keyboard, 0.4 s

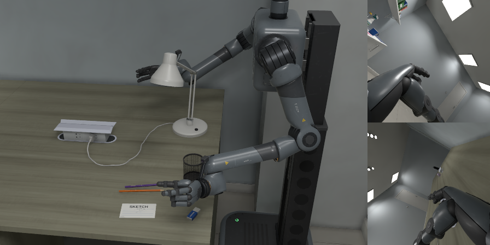R -166 780 1841, -27 -17 -95, -96 13 25, 96, tips 17 -13 122, 29 106 124, 6 107 125, -18 107 121. L -72 827 1030, -98 -12 -16, -19 31 93, 71, tips 17 13 122, 29 -105 124, 6 -44 75, -13 -40 67. Camera 1039, -1 49 87, 100 1 0

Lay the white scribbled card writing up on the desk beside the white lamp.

L> a21 f62 i9 q14 l15
